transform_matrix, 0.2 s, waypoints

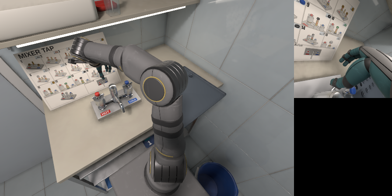R 539 -5 173, 0 1 -100, 68 -74 0, 45, tips 12 11 105, 20 68 105, 5 68 106. Base. Head -34 50. Camera 3 115 592, 53 -36 -76, -56 -83 0
matrix: 0.737 0.675 0.003 0.539 0.675 -0.737 0.006 -0.005 0.006 -0.002 -1.000 0.173; gripper: 0.045; thumb: 0.012 0.011 0.105; index: 0.020 0.068 0.105; middle: 0.005 0.068 0.106
base: 0.000 0.000 0.000
head: -0.600 0.871

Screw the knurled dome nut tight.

matrix: 0.931 0.366 -0.001 0.478 0.366 -0.931 0.001 -0.004 -0.001 -0.002 -1.000 0.166
head: -0.602 0.872
